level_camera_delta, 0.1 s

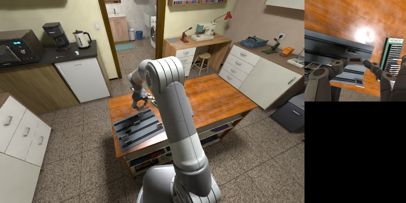R -87 698 604, 5 100 4, 76 -6 65, 45, tips 0 -35 176, 30 126 156, 0 33 178, -30 126 156. Camera 831, 0 73 68, 100 0 0

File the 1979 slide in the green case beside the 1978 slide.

R546500526500501500485t500507498i500499501m500489497r500499501
